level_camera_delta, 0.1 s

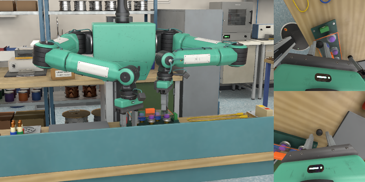R -31 460 1338, 0 100 0, -73 0 -68, 44. L 120 424 1511, 0 100 -1, -31 0 -95, 24. Base. Camera 500, 0 23 97, 100 0 0

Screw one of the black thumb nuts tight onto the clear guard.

R500500500 L500500500500557500476 B500500500
